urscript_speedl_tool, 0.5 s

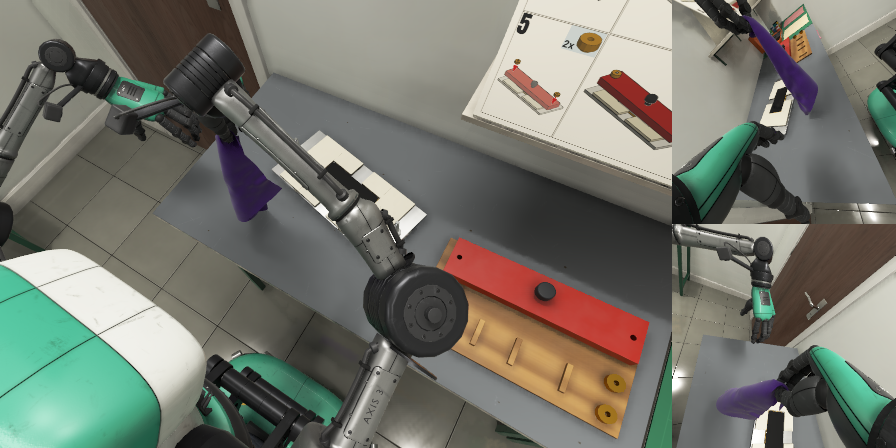R -220 470 399, 0 100 0, -43 0 90, 0, tips 16 43 123, 21 55 125, 4 52 125, -12 48 122, -28 51 109. L -416 616 523, 0 100 1, -99 0 16, 96, tips 15 12 123, 21 -104 125, 4 -106 126, -13 -107 121, -28 -104 102. Base. Camera 783, -9 89 44, 100 10 0

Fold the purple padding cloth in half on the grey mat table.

speedl(in_tool([0.031, 0.028, 0.003, -0.01, 0.00, -0.65]), a=5) # right
rq_move(255) # right
set_thumb([0.000, 0.000, 0.000]) # right
set_index([0.000, 0.000, 0.000]) # right
set_middle([0.000, 0.000, 0.000]) # right
set_ring([0.000, 0.000, 0.000]) # right
set_little([0.000, 0.000, 0.000]) # right
speedl(in_tool([-0.010, 0.014, -0.009, 0.00, 0.00, 0.04]), a=5) # left
rq_move(0) # left
set_thumb([0.000, 0.000, 0.000]) # left
set_index([0.000, 0.000, 0.000]) # left
set_middle([0.000, 0.000, 0.000]) # left
set_ring([0.000, 0.000, 0.000]) # left
set_little([0.000, 0.000, 0.000]) # left
set_base([0.000, 0.000, 0.000])
